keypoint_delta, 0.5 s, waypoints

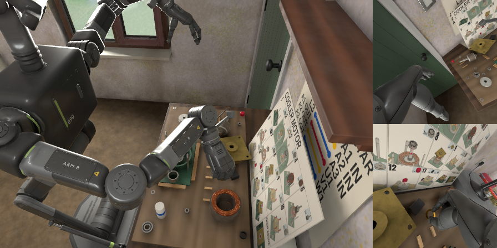R 100 696 455, 0 100 -1, 52 0 -85, 4, tips 15 33 125, 15 60 126, 7 44 67, -10 41 59, -22 41 53. L -27 441 927, 0 100 0, -99 0 15, 96, tips 15 12 123, 21 -106 124, 4 -106 125, -13 -107 122, -28 -104 102. Base. Camera 744, -2 70 71, 100 3 0

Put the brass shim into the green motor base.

R486455509501500495499500505t501508498i501493498m500500501r500500501l501499500 L500500500 B500500500
